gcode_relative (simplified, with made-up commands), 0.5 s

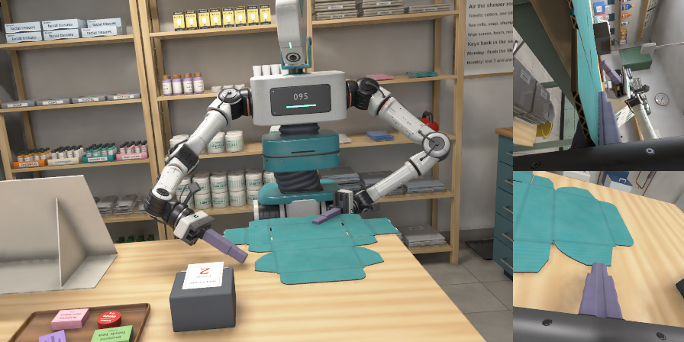R 654 -221 24, 33 80 -50, 94 -28 18, 0. L 404 5 1, 72 -70 0, 0 0 100, 3. Base. Camera 1736 -170 497, -97 0 -23, 2 100 -7

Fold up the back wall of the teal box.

T1 G91 G1 X-0.1 Y3.2 Z0.0 A0.0 B0.0 C0.0 S0.2
T2 G91 G1 X0.1 Y0.1 Z56.6 A0.0 B0.0 C0.0 S0.0
